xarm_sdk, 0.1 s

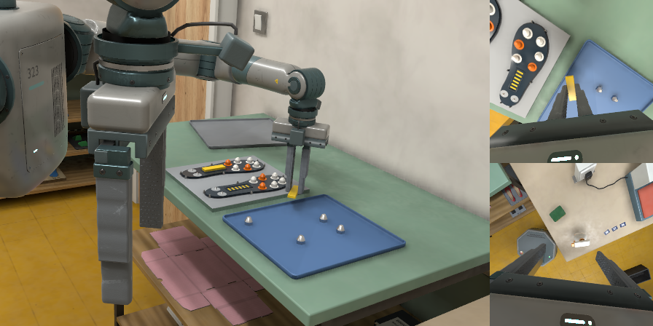R 393 -456 321, 0 0 -100, 0 -100 0, 128. L 599 337 64, 1 0 -100, 97 -26 1, 19. Base. Camera 503 -920 595, -2 93 -36, 100 5 7
right.set_servo_cartesian([393.4, -455.6, 320.9, -179.8, 0.1, 0.0])
right.set_gripper_position(850)
left.set_servo_cartesian([598.6, 337.2, 63.8, 179.6, -0.1, 75.0])
left.set_gripper_position(125)
base.move(0.0, 0.0, 0.0)

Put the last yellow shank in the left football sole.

right.set_servo_cartesian([393.6, -455.7, 320.8, -179.9, 0.1, 0.0])
left.set_servo_cartesian([537.8, 370.4, 63.0, 180.4, 0.0, 58.0])
left.set_gripper_position(0)
base.move(-0.1, 0.1, 0.0)
